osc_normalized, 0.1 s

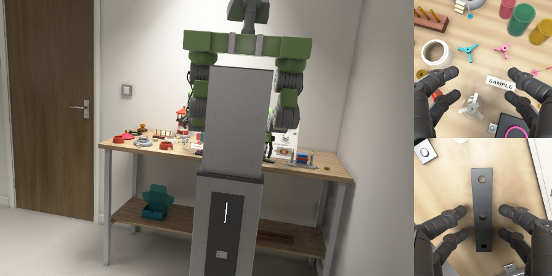R 488 -144 29, 0 0 -100, 90 -43 0, 42, tips 18 -29 147, 18 29 147, -18 29 147, -18 -29 146. L 568 330 149, 52 15 -84, 24 -97 -3, 64, tips 18 40 147, 18 -40 146, -18 -40 146, -18 40 147. Base. Camera -1416 -90 544, 96 15 -22, 17 -98 8

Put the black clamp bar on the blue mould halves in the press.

[-0.002, -0.001, -0.027, -0.001, 0.002, -0.004, 0.33, 0.000, 0.000, 0.000, 0.000, 0.000, 0.000, 0.000, 0.000, 0.000, 0.000, 0.000, 0.000, 0.000, 0.000, 0.000, 0.000, 0.000, 0.000, -0.03, 0.000, 0.000, 0.000, 0.000, 0.000, 0.000, 0.000, 0.000, 0.000, 0.000, 0.000, 0.000, 0.000, 0.000, 0.000]
